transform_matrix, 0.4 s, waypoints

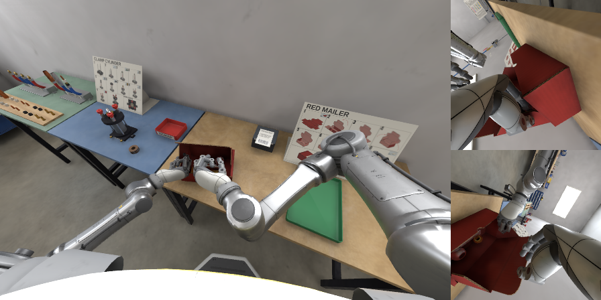R 437 84 241, 96 0 -27, 0 100 0, 21, tips 15 31 134, 25 68 135, 7 68 136, -11 43 71. L 540 233 108, 100 -5 -3, 5 100 0, 0, tips 16 -32 134, 24 -46 133, 7 -46 132, -11 -46 60. Base. Head 6 50. Camera 129 10 671, 64 7 -77, 11 -99 0
right matrix: -0.266 0.000 0.964 0.437 -0.004 1.000 -0.001 0.084 -0.964 -0.004 -0.266 0.241; gripper: 0.021; thumb: 0.015 0.031 0.134; index: 0.025 0.068 0.135; middle: 0.007 0.068 0.136; ring: -0.011 0.043 0.071
left matrix: -0.030 0.048 0.998 0.540 -0.001 0.999 -0.048 0.233 -1.000 -0.003 -0.030 0.108; gripper: 0.000; thumb: 0.016 -0.032 0.134; index: 0.024 -0.046 0.133; middle: 0.007 -0.046 0.132; ring: -0.011 -0.046 0.060
base: 0.000 0.000 0.000
head: 0.106 0.871

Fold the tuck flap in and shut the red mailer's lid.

right matrix: -0.336 0.000 0.942 0.480 -0.001 1.000 -0.001 0.116 -0.942 -0.001 -0.336 0.296; gripper: 0.020; thumb: 0.016 0.032 0.134; index: 0.025 0.069 0.136
left matrix: -0.035 0.048 0.998 0.541 -0.002 0.999 -0.048 0.234 -0.999 -0.004 -0.034 0.106; thumb: 0.018 -0.050 0.128; index: 0.022 -0.039 0.130; middle: 0.005 -0.039 0.128
